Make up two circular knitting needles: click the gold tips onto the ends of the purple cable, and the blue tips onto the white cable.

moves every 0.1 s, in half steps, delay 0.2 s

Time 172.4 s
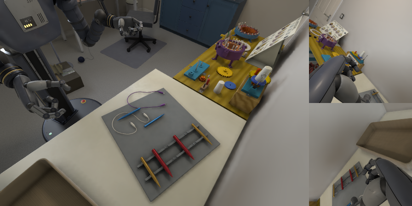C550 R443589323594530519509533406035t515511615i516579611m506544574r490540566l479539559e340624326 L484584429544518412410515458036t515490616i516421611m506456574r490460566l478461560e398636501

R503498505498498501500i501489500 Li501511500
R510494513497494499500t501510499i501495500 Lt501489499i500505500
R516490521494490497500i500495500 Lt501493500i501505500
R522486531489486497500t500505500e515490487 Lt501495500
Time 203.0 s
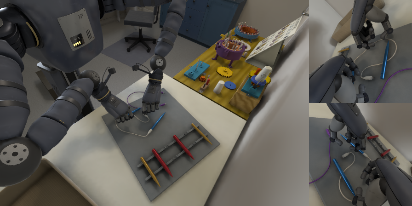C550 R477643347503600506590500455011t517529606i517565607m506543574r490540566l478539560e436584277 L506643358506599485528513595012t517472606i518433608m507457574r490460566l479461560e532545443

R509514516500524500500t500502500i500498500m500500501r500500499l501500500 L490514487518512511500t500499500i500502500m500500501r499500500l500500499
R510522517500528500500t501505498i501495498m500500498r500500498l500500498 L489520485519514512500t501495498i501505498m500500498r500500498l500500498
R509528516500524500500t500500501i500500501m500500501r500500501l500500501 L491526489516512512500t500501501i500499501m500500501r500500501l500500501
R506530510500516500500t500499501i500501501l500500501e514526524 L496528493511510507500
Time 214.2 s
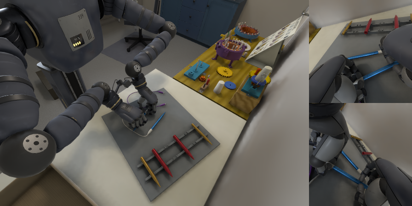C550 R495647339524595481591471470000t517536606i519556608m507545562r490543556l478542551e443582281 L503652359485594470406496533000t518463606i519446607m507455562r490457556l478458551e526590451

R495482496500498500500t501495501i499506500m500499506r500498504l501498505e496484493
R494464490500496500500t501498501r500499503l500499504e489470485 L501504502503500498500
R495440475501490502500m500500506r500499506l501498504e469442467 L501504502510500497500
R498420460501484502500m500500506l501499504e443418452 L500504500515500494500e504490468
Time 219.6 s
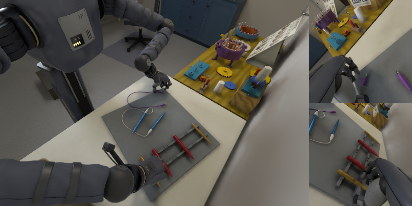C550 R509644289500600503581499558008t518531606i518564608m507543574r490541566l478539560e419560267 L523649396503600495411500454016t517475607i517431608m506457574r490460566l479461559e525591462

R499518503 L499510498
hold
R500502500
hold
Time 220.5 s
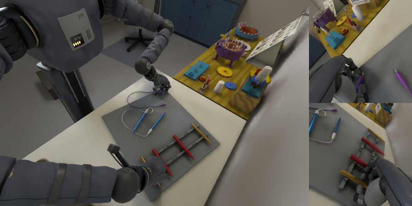C550 R509649291496600505581500558002t518534606i519560608m507543574r490541566l478539560e424563268 L523652395503600494411500454011t517471607i517435608m506457574r490460566l479461559e524592461

Rt501506496i501492495m500500499r500500499l500501499 Lt500498500i500505500
Rt502516490i503485489m500500497r500500497l501500497 Lt500497500i500505500
Rt503523485i505480485l501501497 Li501505500
Rt502520487i504481486m500500497r500500497 Lt501497498i501504498
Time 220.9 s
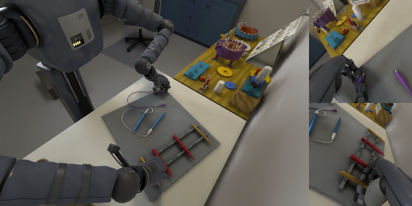C550 R509649291496600505581500558000t518535605i519557607m507543573r490541565l478539559e424563268 L523652395503600494411500454006t517469607i518440608m506457574r490460566l479461559e524592461

Rt503521488i504479486m500500497r500500497l501501497 Lt502488493i503511492m500500497r500500498l500500498
Rm500500497 Lt503480488i504517487r500500497l501500497
Ri505479485m500500497r500500497 Lt503479487i503517487m500500497
Rt503521486i505479484m500500497r500501497l500500498 Lt503479488i502519487m500500497r500500497l501499497
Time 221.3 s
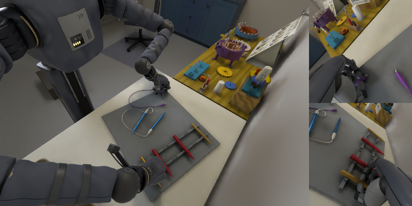C550 R509649291496600505581500558000t518537605i519557607m507543569r490541562l479540555e424563268 L523652395503600494411500454000t517465604i521445606m506457573r490460565l479461558e524592461

Li504520487m500500497r500500497
Rm500500497r500501497l500500498 Lm500500497l500500498
Lt504480488i505520485m500500497r500500497l500500498
hold
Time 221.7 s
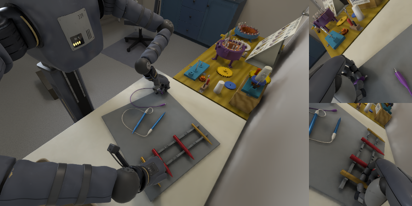C550 R509649291496600505581500558000t518537605i519557608m507543566r490541558l479540553e423563268 L523652395503600494411500454000t517463605i519445607m506457569r490460561l479460555e524592461

Rm500501499r500501499l500501499 Lt504480487i505520484m500500497r500499497l500499498
hold
Lm500500497l500499498
R499488503 L500490500497502499500m500499498r499499499
R501474506498502497500 L499480498496506498500
R502464515493506488500e484462493 L501476497493512495500
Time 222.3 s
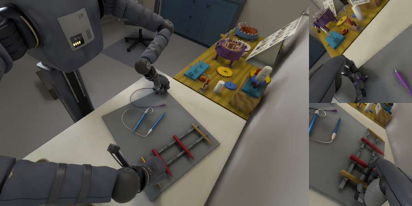C550 R509649291496600505581500558000t518537605i519557608m507544563r490542556l478541551e424563268 L523652395503600494411500454000t517463605i519445607m506457565r491459557l479459552e524592461

R502460524488510479500e478450494 L501476497491516492500m500499499r500499499l500499499
R502466527487510477500e482454497 L500480496490516490500
R504476528489510481500e498456501 L500486496491514489500
R506484527492510482500 L501492495494512490500
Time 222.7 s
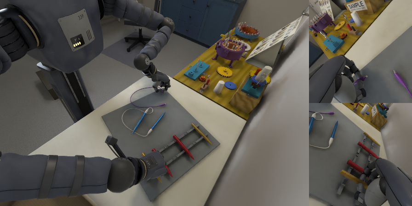C550 R510642293504600500584496555000t518537605i519557608m507544563r490542556l478541551e420556267 L523647394506599489408501461000t517463605i519445607m506455563r490458557l478459551e525590464

R501486534497506483500e523442512 L502494496495510491500
R497492534500502488500e489502497 L501496497496510493500
R500492523499506491500e462554485 L499494498499510494500
R502492512499510489500e460564486 L498496497499508494500
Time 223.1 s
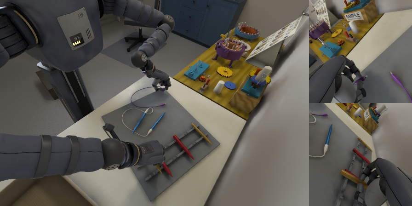C550 R511638299518598493586487550000t518537605i519557608m507544563r490542556l478541551e423545268 L524645393512598483405507469000t517463605i519445607m506455562r490458556l478458550e525588466

R504490511498510488500 L500496496497508495500
R504492519497508490500 L501498497497508495500
R503492530499510489500t503520487i505479483m500501499r499501499l500501500 L502498499498510497500
R507492553503516482500 L502498496500518500500
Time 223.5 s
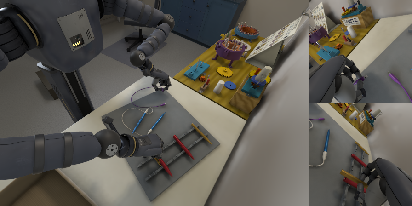C550 R511636304525596492587481546000t518537605i519557608m507544563r490542556l478541551e415557266 L524644392515597481404510476000t517463605i519445607m506455562r490458556l478458550e525587468

R509492576509524479500 L502500492500524504500
R511496593515528482500 L502504492498526508500e501472530
R515500599519530489500 L503508494495524512500
R517508603519532501500 L503510494493524516500t505480488i505520483r500499500
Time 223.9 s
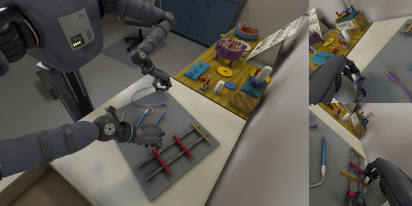C550 R513634315534593490589471534000t518537605i519557608m507545562r490543556l478542551e412572267 L524644391513597478401511488000t517463605i519445607m506455562r490458556l478458550e525585471

R516514604514532508500 L503514494491522517500
R515522602507532508500 L503516494491522512500
R514530600500534504500 L503518494492520509500
R514534600495532499500e590576601 L501520497492516507500
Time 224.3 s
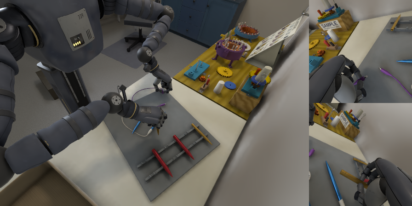C550 R516636337534594494594467509000t518537605i519557608m507545562r490543556l478542551e425589275 L524646389499596473400500505000t517463605i519446607m506455562r490457556l478458550e524580478

R512536594492528493500e576566604 L501520497492510502500
R509534576493522492500e551550589 L499518498496506500500
R505528553497514495500 L500516500
R504518532 L499514498
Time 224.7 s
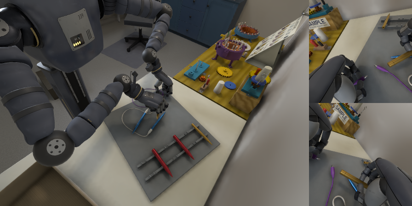C550 R519643358532594485593466487000t518537605i519557608m507545562r490543556l478542551e443605295 L524650388491594468402496518000t517463605i519446607m506455562r490457556l478458550e522580483

R504510519 L499514498
R503506510 L499518498
R502504503 L497520499
L497520499501500502500t503480487i504519486
